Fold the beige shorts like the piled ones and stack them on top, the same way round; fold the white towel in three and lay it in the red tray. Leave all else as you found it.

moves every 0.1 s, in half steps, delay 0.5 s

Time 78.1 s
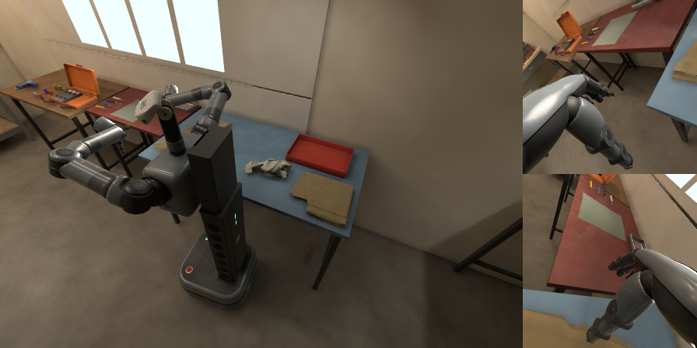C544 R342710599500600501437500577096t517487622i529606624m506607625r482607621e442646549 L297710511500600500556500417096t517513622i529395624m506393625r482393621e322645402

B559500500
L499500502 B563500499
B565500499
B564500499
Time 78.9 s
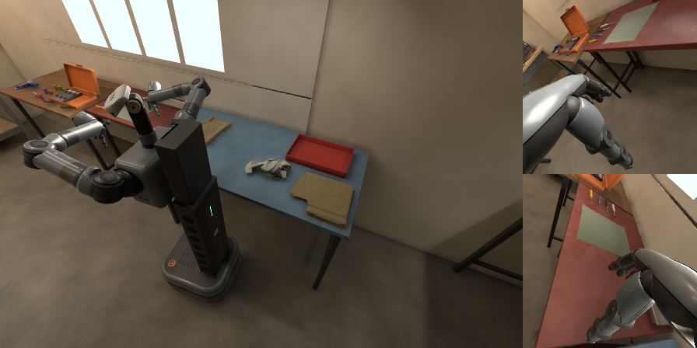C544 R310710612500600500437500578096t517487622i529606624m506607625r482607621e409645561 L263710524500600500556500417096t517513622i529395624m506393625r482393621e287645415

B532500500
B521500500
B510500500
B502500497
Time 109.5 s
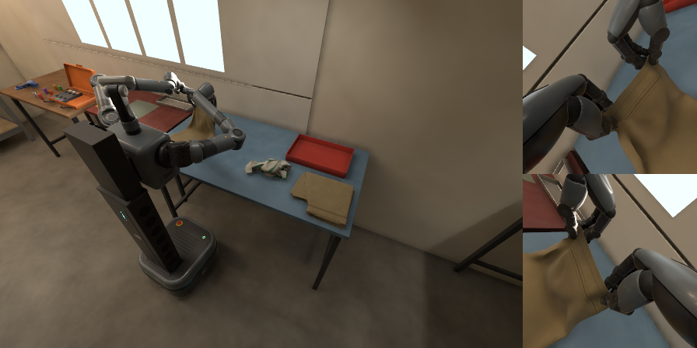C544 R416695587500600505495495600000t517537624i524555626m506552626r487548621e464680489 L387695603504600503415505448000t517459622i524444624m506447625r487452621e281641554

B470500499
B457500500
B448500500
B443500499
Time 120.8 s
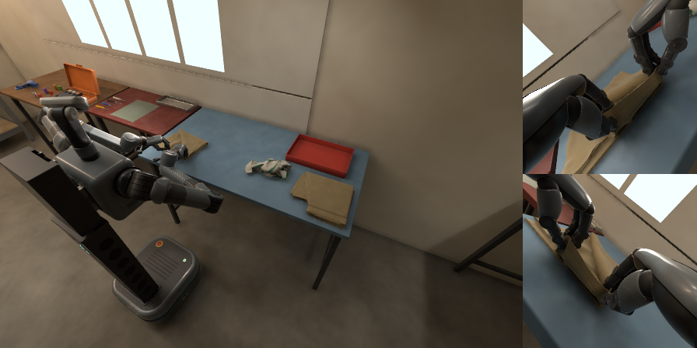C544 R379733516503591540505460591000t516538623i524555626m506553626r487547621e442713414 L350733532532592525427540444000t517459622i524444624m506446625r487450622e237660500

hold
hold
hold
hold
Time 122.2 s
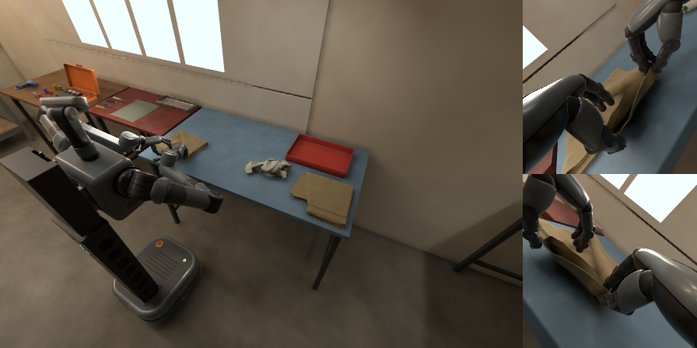C544 R379733516503591540505460591000t516538623i524555626m506553626r487547621e442713414 L348733529526595520425533442056t517490623i527417625m506418624r484417621e236658499

L503478508494504508500e516460503
L503476508494504508500e517464501
L506472511493504510500e514466502
L509464519493506512500e514472504
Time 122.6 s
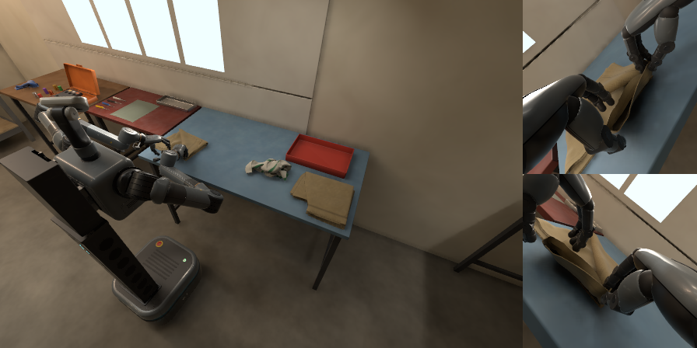C544 R379733516503592540505460591000t516538623i524555626m506553626r487547621e442713414 L346731528518597513422522442056t517490623i527417625m506418624r484417621e237653499

L514462523492510514500e522472510
L519468526492514514500e532470516
L525478528494514513500e538474523
L532482531496514509500e543480527
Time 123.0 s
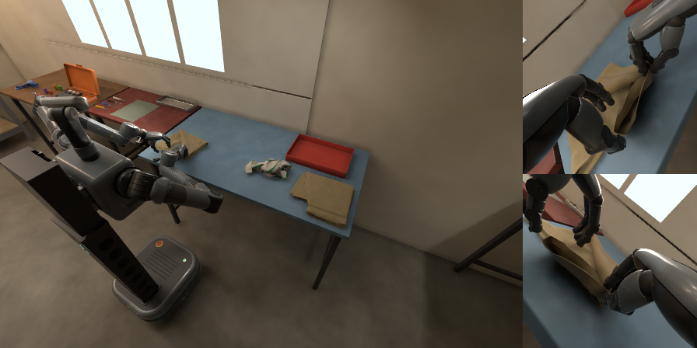C544 R379733516503591540505460591000t516538623i524555626m506553626r487547621e442713414 L347727530512599508419515443056t517490623i527417625m506418624r484417621e240645499

L536484533497514507500e545484528
L536486533498512506500e548484525
L539488532498512506500e552484525
L540490533498512506500e555484524
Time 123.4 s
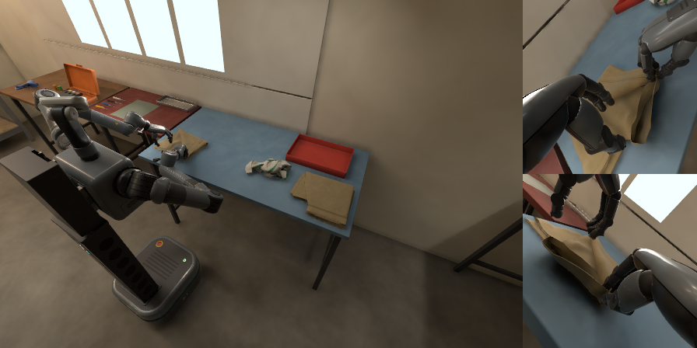C544 R379733516503592540505460591000t516538623i524555626m506553626r487547621e442713414 L350720535503600502413503450056t517490623i527417625m506418624r484417621e245638501

L539492532498510506500
L539492532498510506500
L541494531498512506500
L543496527499514506500
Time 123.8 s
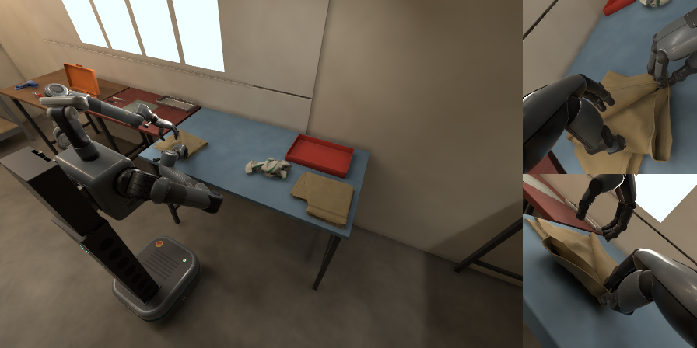C544 R379733516503592540505460591000t516538623i524555626m506553626r487547621e442713414 L357717542497600499409497459056t517490623i527417625m506418624r484417621e255634507

L544500525499512506500
L544504525499512506500
L544510523498512506500
L546514520498510506500
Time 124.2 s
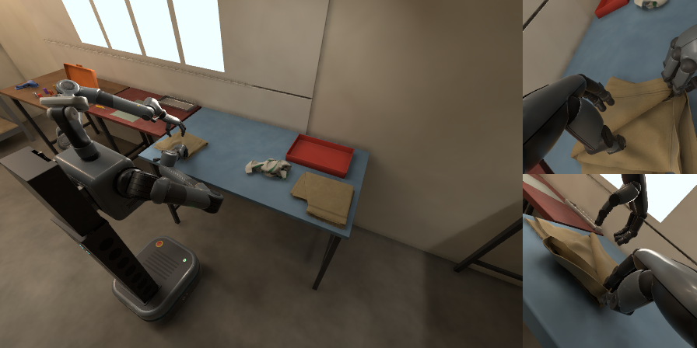C544 R379733516503591540505460591000t516538623i524555626m506553626r487547621e442713414 L366715549493600498406492467056t517490623i527417625m506418624r484417621e267632512

L545516517500510504500e558518512
L544520515500512504500
L543522512500510504500
L543524512500510504500
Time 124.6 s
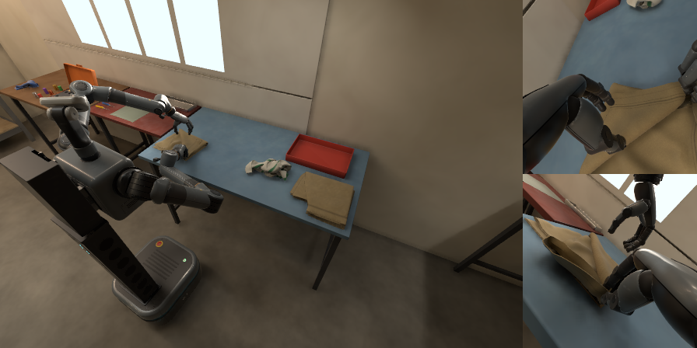C544 R379733516503591540505460591000t516538623i524555626m506553626r487547621e442713414 L375716555487599497404487477056t517490623i527417625m506418624r484417621e280634517

L539524510500510504500
L530520506500506504500
L519512502499504502500
L509504499
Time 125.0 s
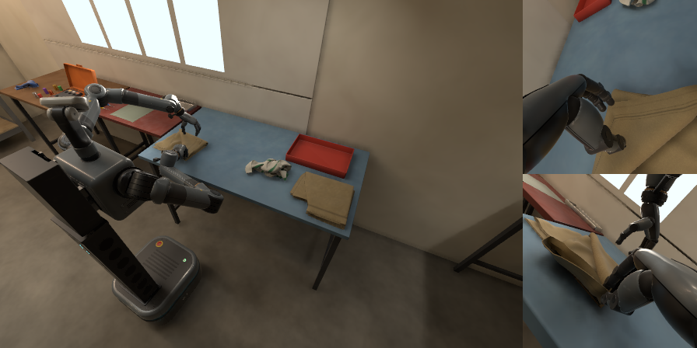C544 R379733516503591540505460591000t516538623i524555626m506553626r487547621e442713414 L385720559483598497403483486056t517490623i527417625m506418624r484417621e292639520

hold
hold
hold
hold
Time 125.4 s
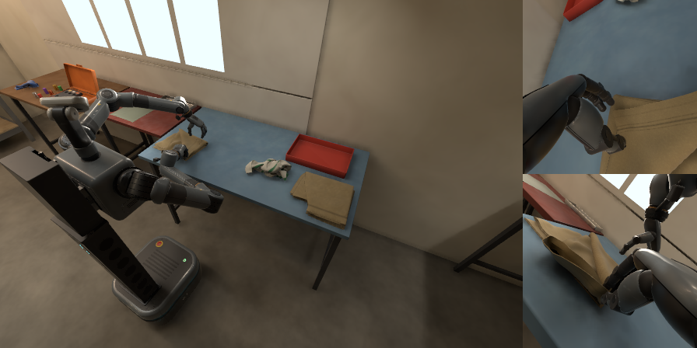C544 R379733516503592540505460591000t516538623i524555626m506553626r487547621e442713414 L393724561479598498403479492056t517490623i527417625m506418624r484417621e303646522

hold
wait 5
L503506499
L504514500
L507522499
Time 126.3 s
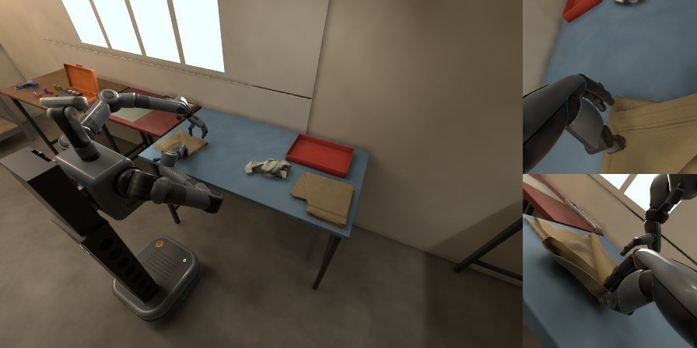C544 R379733516503592540505460591000t516538623i524555626m506553626r487547621e442713414 L394725561479598498402479492056t517490623i527417625m506418624r484417621e305647522

L507528499
L504530500
L503530499502500501500e511510500
L500524500e507504499
L500516500e503504499
L498510499e500504500
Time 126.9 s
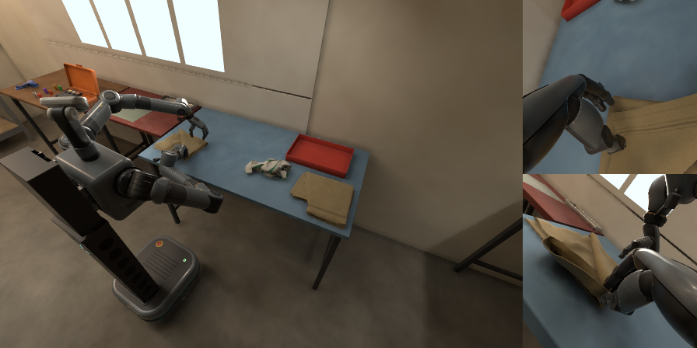C544 R379733516503591540505460591000t516538623i524555626m506553626r487547621e442713414 L394727560479598498403479492056t517490623i527417625m506418624r484417621e306649522

hold
L500502500500500500500
Li500500499m500499500
Lt500496500i500502499m500502500r500503500
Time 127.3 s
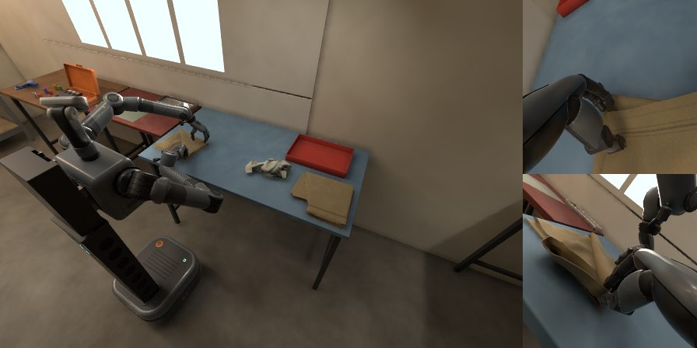C544 R379733516503591540505460591000t516538623i524555626m506553626r487547621e442713414 L395734561479598499403479492056t517490623i527417625m506418624r484417621e308651522

Lt500494500i500505500m500504500r500505500
Li499505500m500504500
Lt500495500i500505500m500504500r500505500
Lt500496500i500505500m500504500r500505500
Lt500496500i500504500m500504500r500505500
Lt500496500i500504500m500504500r500505500
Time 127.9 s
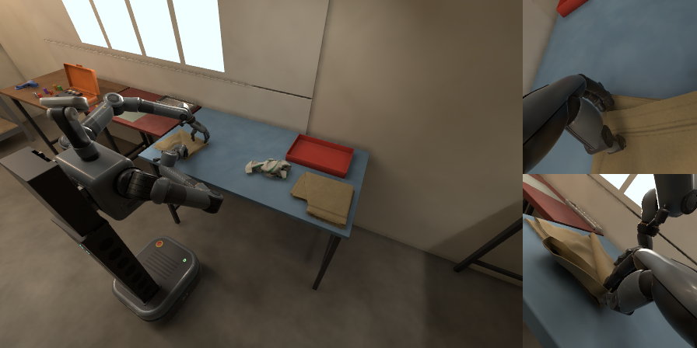C544 R379733516503591540505460591000t516538623i524555626m506553626r487547621e442713414 L395734560480598499402479492054t517489623i527418624m506419624r484418621e308652522

Lt500496500i500504500m500504500r500505500
Lt500496500i500504500m500504500r500505500
Lt500496500i500504500m500504500r500505500
Lt500496500i500504500m500504500r500505500
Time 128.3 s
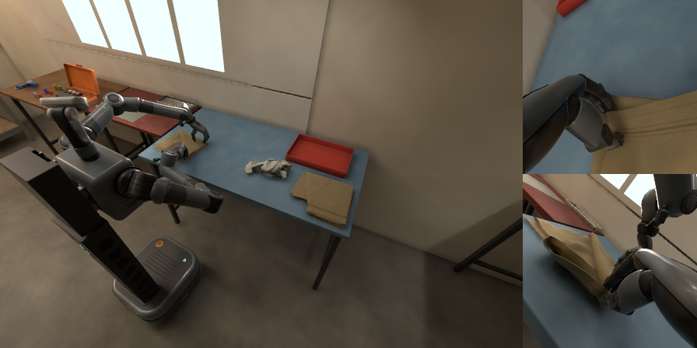C544 R379733516503591540505460591000t516538623i524555626m506553626r487547621e442713414 L395735560479598499402479492042t517483623i526424624m506424624r485424621e308652522

Lt500496500i500504500m500504500r500505500
Lt500496500i500504500m500504500r500505500
Lt500496500i500504500m500504500r500505500
Lt500496500i500504500m500504500r500505500
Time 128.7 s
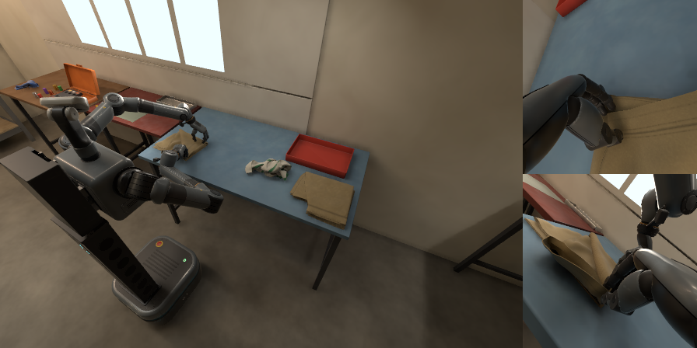C544 R379733516503591540505460591000t516538623i524555626m506553626r487547621e442713414 L395735560479598499403479492033t517478624i526429624m506428624r485430621e308652522

Lt500496500i500504500m500504500r500505500
Lt500496500i500504500m500504500r500505500
Lt500496500i500504500m500504500r500505500
Lt500496500i500504500m500504500r500505500
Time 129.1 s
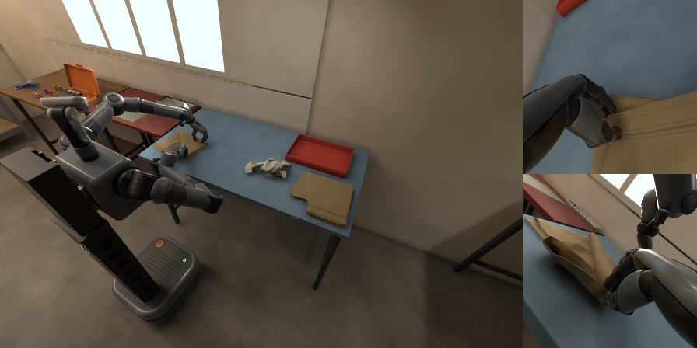C544 R379733516503591540505460591000t516538623i524555626m506553626r487547621e442713414 L395735560479598499403479492024t517474624i525434624m506433624r486436621e308652522

Lt500495500i500504500m500504500r500505500
Lt500495500i500504500m500504500r500505500
Lt499495500i500504500m500505500r500505500
Lt499495500i500505500m500505500r500504500
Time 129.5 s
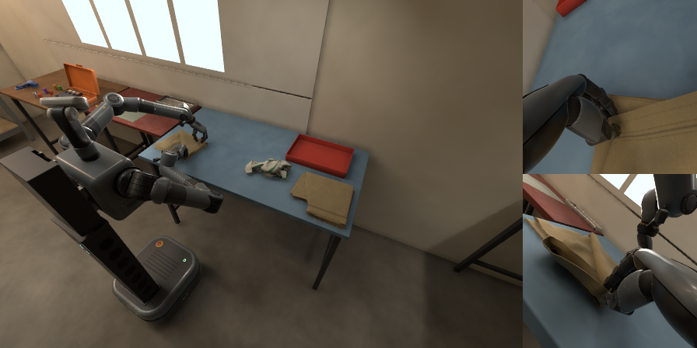C544 R379733516503591540505460591000t516538623i524555626m506553626r487547621e442713414 L395735560479598499403479492015t517469624i525439624m506437624r486442621e308652522

Lt500495500i500505500m500505500r500503500
Lt500495500i500505500m500505500
Lt500493500i499506499m500505500
Lt500492499m500506499
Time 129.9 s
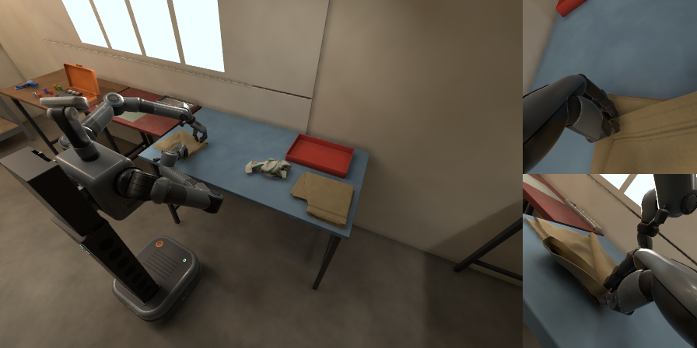C544 R379733516503591540505460591000t516538623i524555626m506553626r487547621e442713414 L395735560479598499403479492005t517464624i524443625m506442624r487448621e308652522

Lt502484495i499509497m500505498
Lt503472489i499515494m500509495
Lt505464483i498519491m500512493
hold
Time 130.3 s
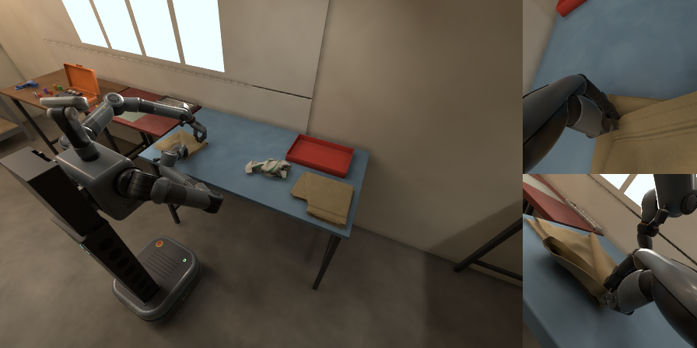C544 R379733516503591540505460591000t516538623i524555626m506553626r487547621e442713414 L395735560479598499403479492000t516462625i524446626m506447625r487452621e308652522

Lt505467484
hold
Lt505468485i499517492
L496496500500500496500t503482492i500503499m500503497r499491501
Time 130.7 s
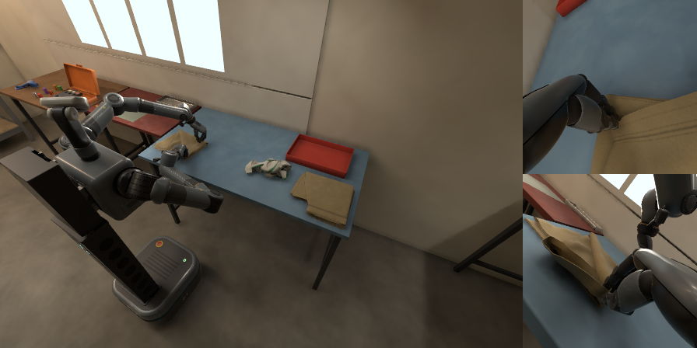C544 R379733516503591540505460591000t516538623i524555626m506553626r487547621e442713414 L395735560479598499403479492000t517458625i524451624m506446627r487452621e308652522

L494492499499500491500t501508499i501484502m500484499r498477502
L491486501501500487500t501523500i503469501m500470500r497469501
L491484501502500486500t501530500i503470499m500474499r498477499
L491484501501500483500t500527500i502479499m500485499r499489498
L490488498501500483500m500495499r499493499
L489492500501500483500i500497500
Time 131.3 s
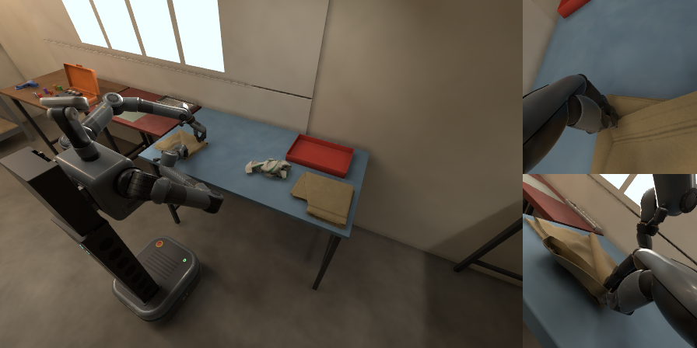C544 R379733516502591540505460591000t516538623i524555626m506553626r487547621e442713414 L395734560481598499402481492000t516457624i524450625m506445626r487448622e307651522

L491492501500500485500t500502500m500499500
L494494499499500487500
L496496498500500489500
hold
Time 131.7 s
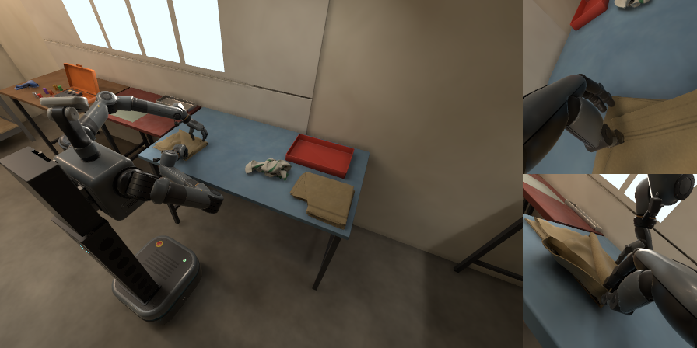C544 R379733516502591540505460591000t516538623i524555626m506553626r487547621e442713414 L393731561493600500401493492050t517486624i527419625m506418625r485422621e299650523

hold
hold
L502504501
L506508501501500498500
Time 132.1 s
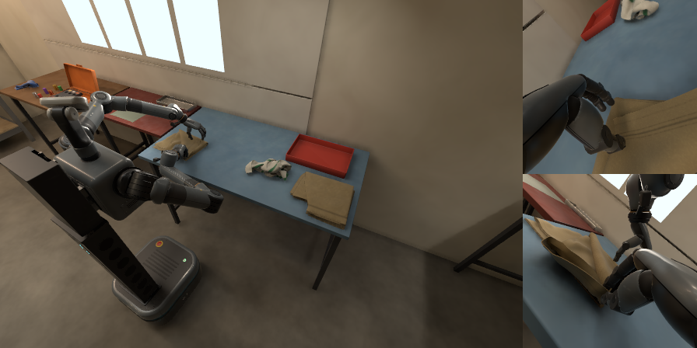C544 R379733516503592540505460591000t516538623i524555626m506553626r487547621e442713414 L392730560504600500400504492056t516489624i527417625m506417625r484418621e292650524

L509512499500500496500
L509516499500500496500e510506502
L509520499
L507520499501500498500
L503516499
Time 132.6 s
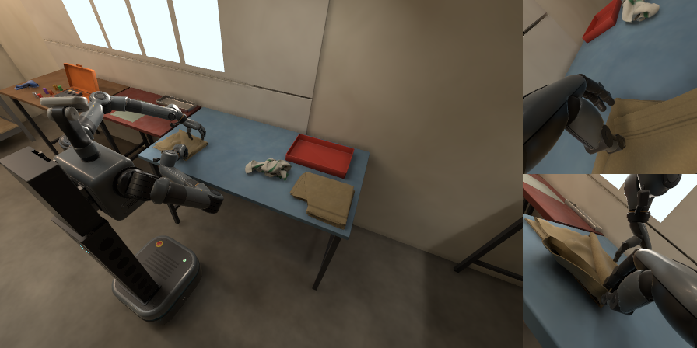C544 R379733516503591540505460591000t516538623i524555626m506553626r487547621e442713414 L392730560505600500400505492056t516489624i527417625m506417625r484418621e291651524

L502510501
L502506501
hold
hold
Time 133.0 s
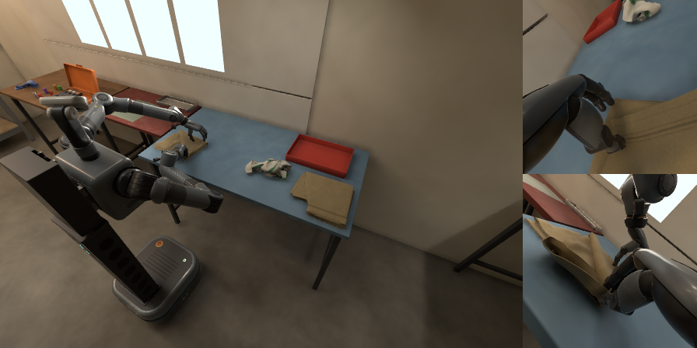C544 R379733516503592540505460591000t516538623i524555626m506553626r487547621e442712414 L394733560508600500401508492056t516489624i527417625m506417625r484418621e293653524

hold
Lt501499500
L500502500i500501499
hold
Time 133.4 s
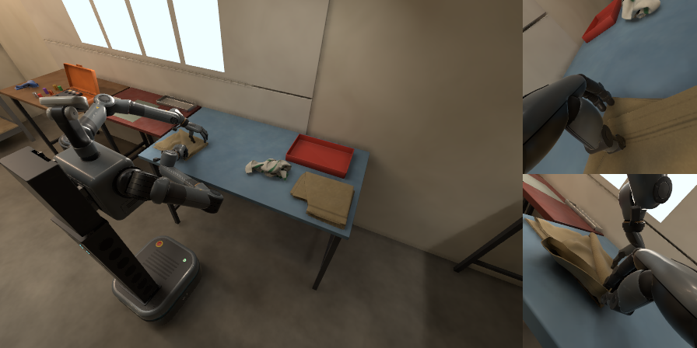C544 R379733516503592540505460591000t516538623i524555626m506553626r487547621e442713414 L395736561508600501401508492056t516489624i527417625m506417625r484418621e294654524

L500504500
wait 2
L501504498
hold
Li500500501
hold
Lt500498500
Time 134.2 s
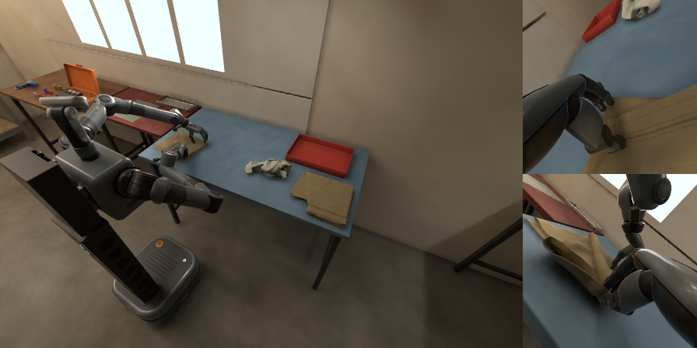C544 R379733516503591540505460591000t516538623i524555626m506553626r487547621e442713414 L395736561508600501401508492055t517489624i527418624m506417625r484418621e294655524

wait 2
Lt500495500i500503500m500504500r500504500
Li500504500m500505500r500505500
Lt500495500i500505500m500505500
L497504501t500495500i500505500m500505500r500506500
L494504499i500505500m500505500r500506500
L492504499t500496500i499506500m500505500r501506499
L494504499t500496500i499506500m500506500r501506499
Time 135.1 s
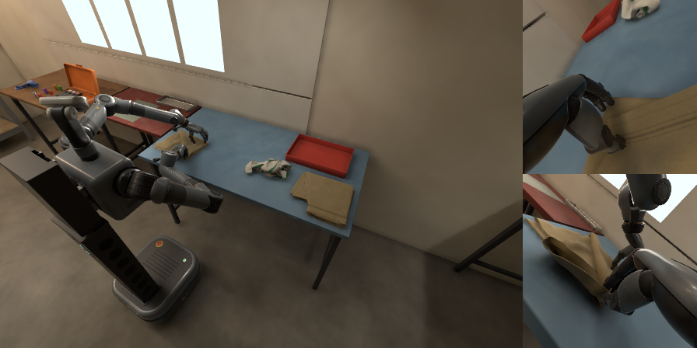C544 R379733516503591540505460591000t516538623i524555626m506553626r487547621e442713414 L395737560508600501401508492055t517489624i527418625m506418625r484418621e294655524

L493504501t501496500i499506500m500506500r501506500
L493504501t501495500i499507500m500506500
L494504499t500495500i499507500m500506500r500504500
L494504499t500495500i499507500m500506500r500505500
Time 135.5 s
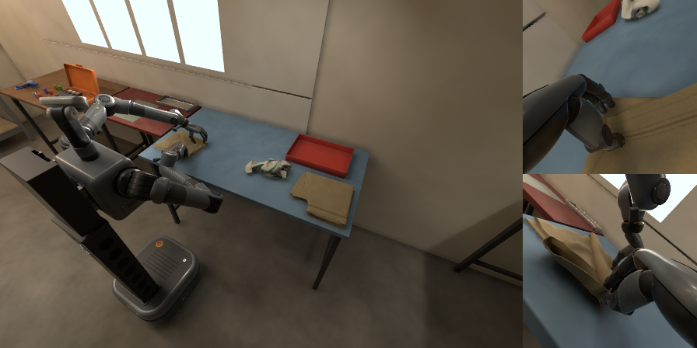C544 R379733516503591540505460591000t516538623i524555626m506553626r487547621e442713414 L394737560508600501401508492045t516485624i526423625m506424625r485425621e294655524

L494502499t500495500i499507500m500506500r500505500
L493504501t500495500i499508499m500506499r500505500
L493504501t500495500i499508499m500506499r500505500
L494504499t500494500i499508499m500506500r500505500
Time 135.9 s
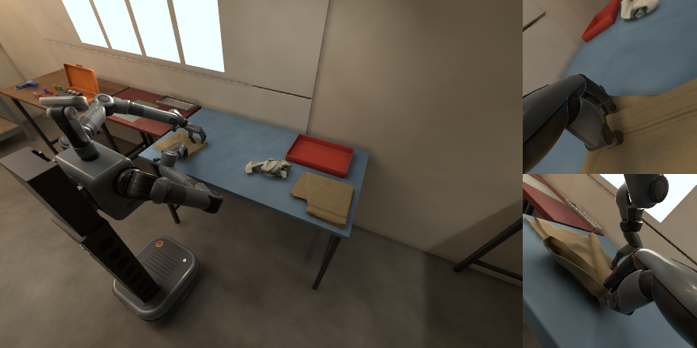C544 R379733516503591540505460591000t516538623i524555626m506553626r487547621e442713414 L393737560508600501401508492034t517481624i526430625m506430625r486432621e292654524

L494504499t500494500m500505500r500505500
L491504501t501494500i499506500m500505500r501506500
L491504501t501493500i499506500m500506500r501506500
L493506501t501493499i499507499r501506500
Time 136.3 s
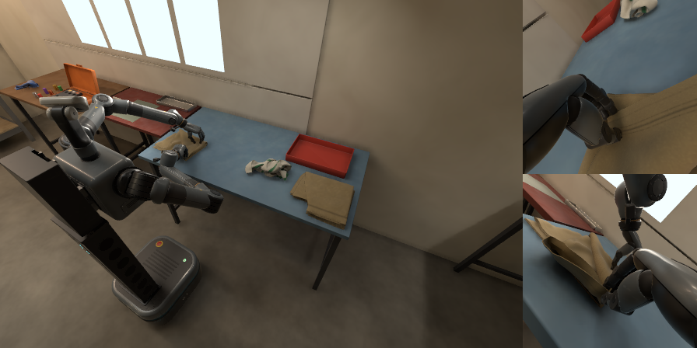C544 R379733516503591540505460591000t516538623i524555626m506553626r487547621e442713414 L392737560508600501401508492022t516476624i525438625m506437625r486438621e291654524

Lt500493499i499507498m500506499r501506499
Li500504499m500507499r500506499
L497504501t501489497i499508497m500504498
Lt503477492i499515494m500507496
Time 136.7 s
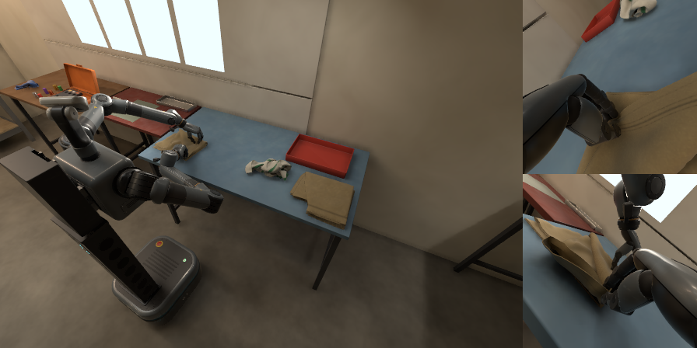C544 R379733516503591540505460591000t516538623i524555626m506553626r487547621e442713414 L391737560509600501401509492010t516471624i524445625m506443625r487443621e290654524

L497506501t504467486i498521490m500509494
hold
hold
Lm500510495
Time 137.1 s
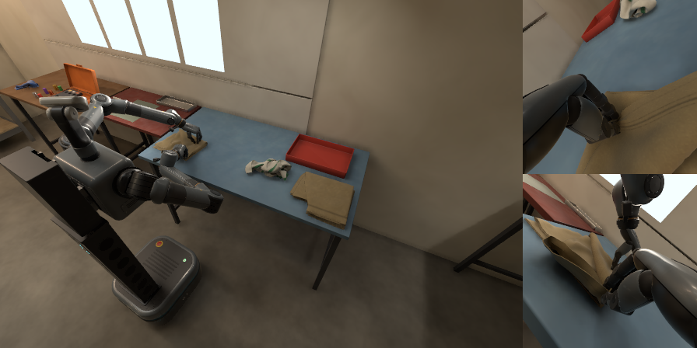C544 R379733516503591540505460591000t516538623i524555626m506553626r487547621e442713414 L390737560509600501401509492004t516468624i524447626m506448626r487451621e290654524

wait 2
L499498502
L497492501
L496486500
L496478498
L496474498
L494474498500498500500
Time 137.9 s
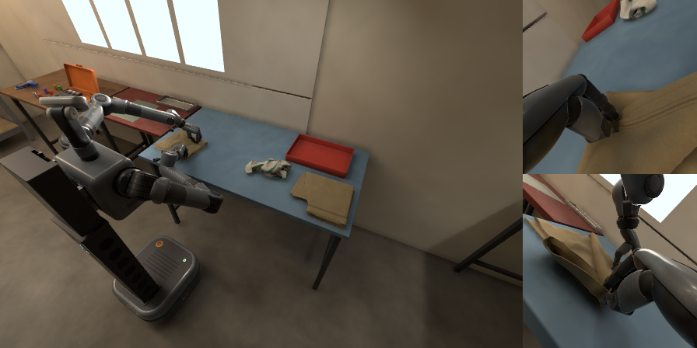C544 R379733516503591540505460591000t516538623i524555626m506553626r487547621e442713414 L390737560509600501401509492000t516465624i524449625m506448625r487453621e289654524

L493476495500496500500
L493476495500496500500
L492476494500496500500
L490478493500496500500e492472492
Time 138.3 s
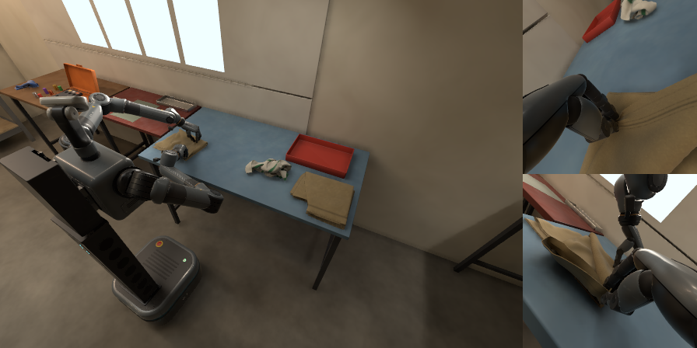C544 R379733516503592540505460591000t516538623i524555626m506553626r487547621e442713414 L389734560508600500401508492000t515464623i524449625m506448625r487453621e288652524

L491480496500496500500e492476492
L494486498
L496494498
hold
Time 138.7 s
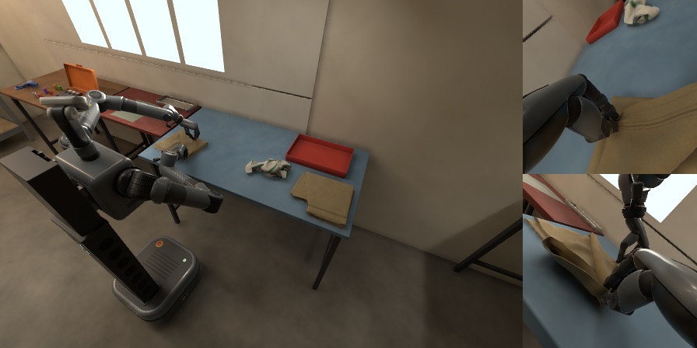C544 R379733516503592540505460591000t516538623i524555626m506553626r487547621e442713414 L388728559509600501401509490000t515464623i524449625m506448625r487453621e286648523

hold
hold
L495492496500498500500
L491484492500494500500
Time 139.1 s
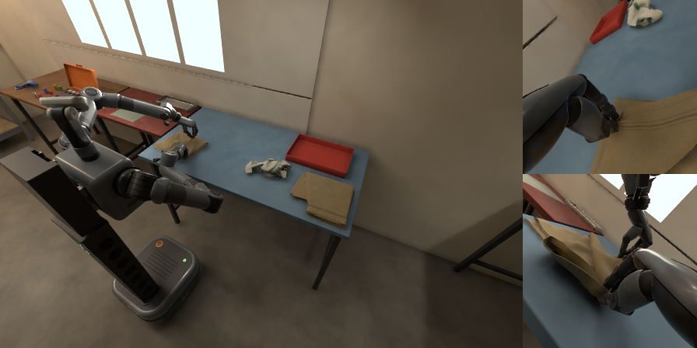C544 R379733516503591540505460591000t516538623i524555626m506553626r487547621e442713414 L386724558508600501401509487000t515464623i524449625m506448625r487453621e284644522

L482474486501492498500
L477468483501490498500
L473468482501490498500
L471472481501490498500
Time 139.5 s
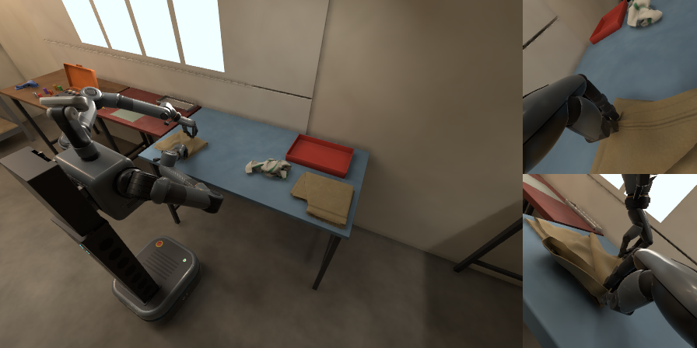C544 R379733516503591540505460591000t516538623i524555626m506553626r487547621e442713414 L386724558508600501401508487000t515464623i524449625m506448625r487453621e283644521

L467478479501486498500
L464484478502484496500e451490481
L463488475501484494500
L460492476501484494500
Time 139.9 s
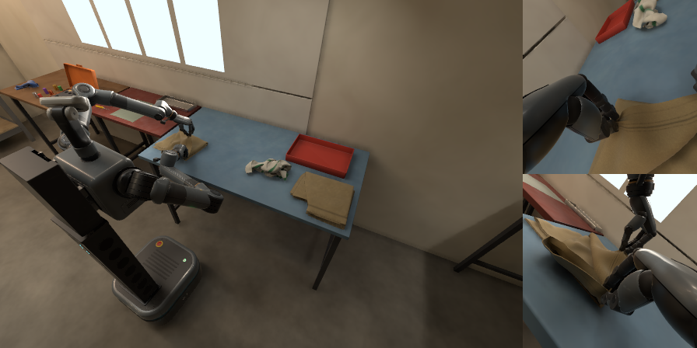C544 R379733516503591540505460591000t516538623i524555626m506553626r487547621e442713414 L382718555509600502402510480000t515464623i524449625m506448625r487453621e279638519

L460494476502484494500
L460496476502484494500
L462500477503484493500
L462508477503484493500
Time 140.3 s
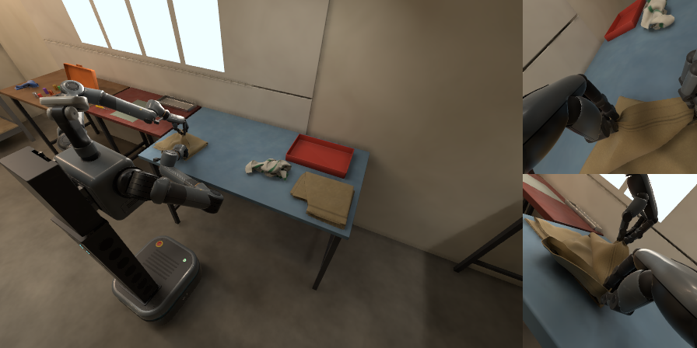C544 R379733516502591540505460591000t516538623i524555626m506553626r487547621e442712414 L374714550512599504405512470000t515464623i524450625m506448625r487453621e270633514

L461516479503484493500
L465520480503484493500t506470487
L467524479503486493500
L470526478504486495500
